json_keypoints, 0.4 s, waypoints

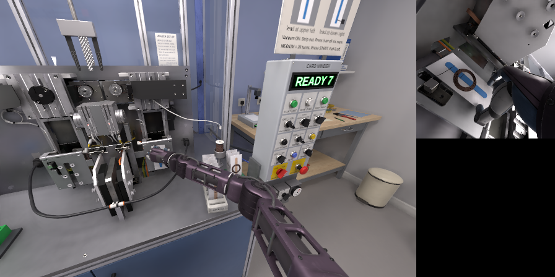R 757 -19 163, 100 -7 0, 7 100 1, 31, tips 12 10 94, 12 69 94, 5 38 53, -8 35 48, -18 35 44. Base. Head -20 26. Camera 138 -33 498, 85 -31 -44, -34 -94 0
{"arm": {"points": [637.7, -10.5, 163.1, 755.5, -44.7, 162.6, 759.2, 6.2, 163.0], "thumb": [12.5, 9.9, 94.4], "index": [12.4, 69.1, 94.5], "middle": [5.5, 37.9, 53.3], "ring": [-8.2, 35.4, 47.9], "little": [-18.2, 34.8, 43.8]}, "base": [0.0, 0.0, 0.000], "head": [-0.350, 0.449]}

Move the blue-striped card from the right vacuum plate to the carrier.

{"arm": {"points": [632.6, -12.0, 161.5, 751.1, -37.7, 161.8, 753.5, -1.7, 162.0], "thumb": [12.6, 13.6, 93.9], "index": [12.7, 65.4, 94.3], "middle": [5.5, 38.1, 52.9], "ring": [-8.2, 34.9, 48.4], "little": [-18.0, 35.2, 43.4]}, "base": [-0.1, -0.2, 0.000]}
